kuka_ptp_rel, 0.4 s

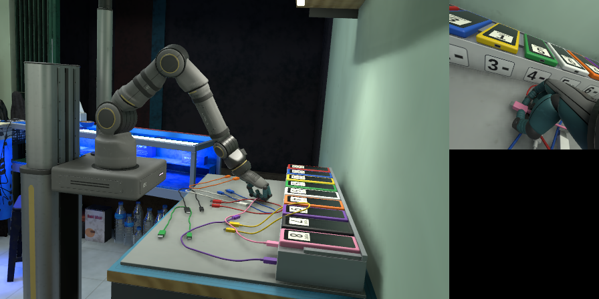R joints 11 38 21 117 40 -17 -9, 530 87 862, 10 36 -93, 91 -41 -6, 3, tips 15 27 90, 15 48 91, 5 37 60. Torso joints 587. Base. Camera 618 -1233 1250, -16 97 -17, 98 17 6

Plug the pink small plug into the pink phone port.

PTP_REL {A1 -0.10, A2 -11.71, A3 -6.50, A4 3.51, A5 6.31, A6 8.09, A7 -1.58}
GRIP(0.3)
SET_thumb({thumb_x 0.2, thumb_y 2.2, thumb_z 0.2})
SET_index({index_x 0.3, index_y -1.8, index_z 0.3})
SET_middle({middle_x 0.1, middle_y 0.1, middle_z -3.2})
